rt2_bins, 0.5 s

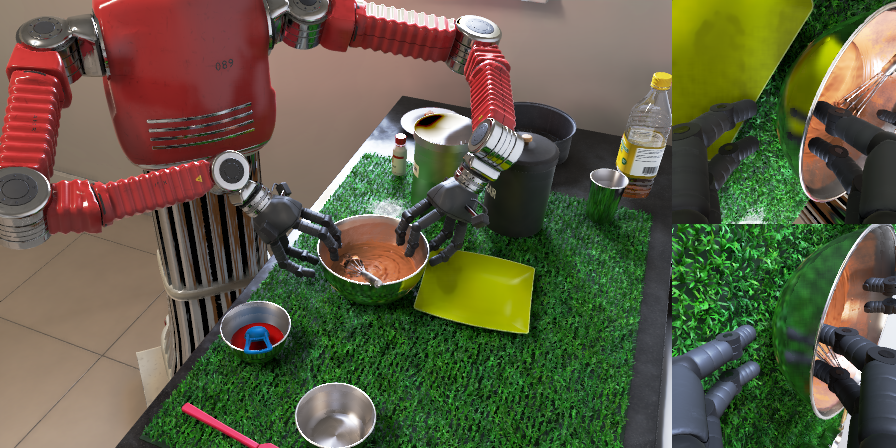R 413 139 885, 35 61 -71, 35 61 71, 46, tips 18 -31 147, 18 31 147, -18 31 147, -18 -31 147. L 461 312 888, 0 -57 -82, 0 -82 57, 46, tips 18 31 147, 18 -31 147, -18 -31 147, -18 31 147. Camera 1340 -186 1690, -75 28 -60, 36 93 -1

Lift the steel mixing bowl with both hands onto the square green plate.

0 128 128 128 128 128 128 198 128 135 128 128 121 128 128 121 128 128 135 128 128 128 128 128 128 128 202 128 120 128 128 135 128 128 135 128 128 121 128
